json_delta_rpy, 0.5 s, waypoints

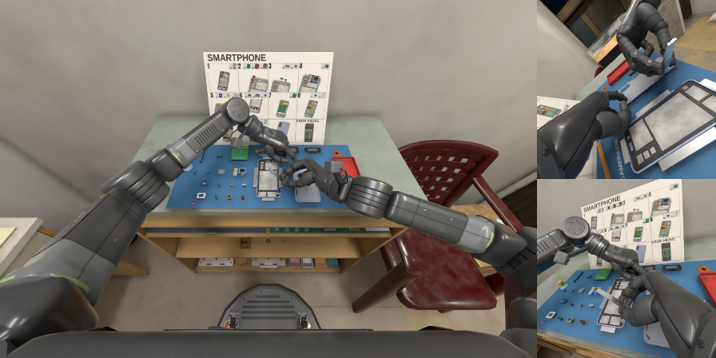R 411 -50 70, 10 78 -62, 99 -10 3, 3, tips 15 37 124, 24 55 125, 7 55 125, -10 43 56, -22 41 51. L 530 -37 15, -1 -16 -99, 9 98 -16, 0, tips 32 -78 94, 29 -110 121, 5 -40 64, -10 -37 59, -22 -37 55. Base. Head 0 50. Camera 88 -1 495, 61 0 -79, 0 -100 0

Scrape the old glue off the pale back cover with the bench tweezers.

{"right": {"position": {"x": 17.5, "y": -18.0, "z": 10.7}, "rotation": {"roll": 0.6, "pitch": 0.2, "yaw": 0.1}, "grip": 0.00, "thumb": {"thumb_x": 1.4, "thumb_y": 15.7, "thumb_z": -5.6}, "index": {"index_x": -1.5, "index_y": -7.4, "index_z": -2.9}, "middle": {"middle_x": -0.9, "middle_y": -7.9, "middle_z": -4.1}, "ring": {"ring_x": -0.4, "ring_y": -0.4, "ring_z": -0.4}, "little": {"little_x": 0.4, "little_y": 0.0, "little_z": 0.0}}, "left": {"position": {"x": -0.2, "y": 1.5, "z": -5.0}, "rotation": {"roll": 1.1, "pitch": -0.1, "yaw": -0.1}, "thumb": {"thumb_x": 0.7, "thumb_y": 0.7, "thumb_z": 0.2}, "index": {"index_x": -1.1, "index_y": 6.8, "index_z": 2.2}, "middle": {"middle_x": 0.0, "middle_y": 0.0, "middle_z": -0.1}, "ring": {"ring_x": 0.0, "ring_y": -0.1, "ring_z": -0.2}, "little": {"little_x": 0.2, "little_y": 0.0, "little_z": 0.0}}, "base": {"forward": 0.0, "left": -0.1, "turn_left": 0.0}, "head": {"pan": -0.1, "tilt": -0.1}}
